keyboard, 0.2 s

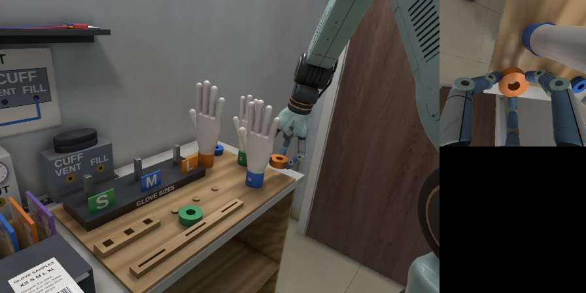R 193 353 751, -14 98 12, -62 -18 76, 44, tips 0 -30 147, 27 15 147, -26 15 146. Camera 424, 3 40 92, 100 -7 0

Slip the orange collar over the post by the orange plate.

> d7 r46 s9 e2 x15
